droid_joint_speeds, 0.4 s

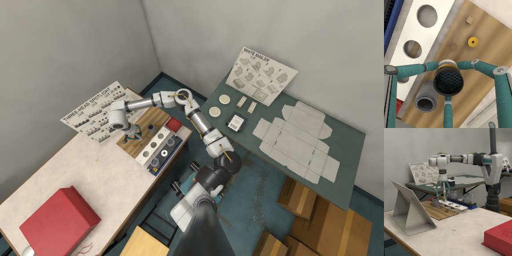R joints 100 17 -93 76 -86 89 -131, 590 36 96, -1 0 -100, 99 17 -1, 37, tips 0 -26 199, 22 12 199, -20 12 199. Torso joints 250. Base. Camera 133 -44 987, 25 -25 -93, -70 -71 0

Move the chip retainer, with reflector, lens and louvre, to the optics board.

[-0.17, -0.13, -0.06, -0.31, -0.09, -0.15, -0.18, 0.87, 0.000, 0.000, 0.000, 0.000, 0.000, 0.000, 0.000, 0.000, 0.000, 0.000, 0.000, 0.000, 0.000]
